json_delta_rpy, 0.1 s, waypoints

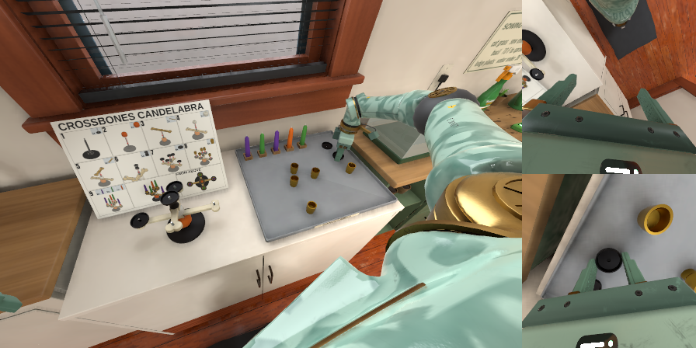R 438 -656 22, 0 0 -100, -51 86 0, 45. L 352 240 262, 0 0 -100, -45 89 0, 110. Base. Head -37 48. Camera 155 -47 551, 54 -40 -74, -60 -80 0

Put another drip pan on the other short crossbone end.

{"right": {"position": {"x": 0.0, "y": 0.0, "z": 20.0}, "rotation": {"roll": -0.3, "pitch": -0.2, "yaw": 0.6}, "grip": 0.36}, "left": {"position": {"x": -1.1, "y": -0.3, "z": -0.1}, "rotation": {"roll": -0.3, "pitch": 0.3, "yaw": 0.1}}, "base": {"forward": 0.7, "left": 0.1, "turn_left": 0.0}, "head": {"pan": 0.1, "tilt": 0.0}}
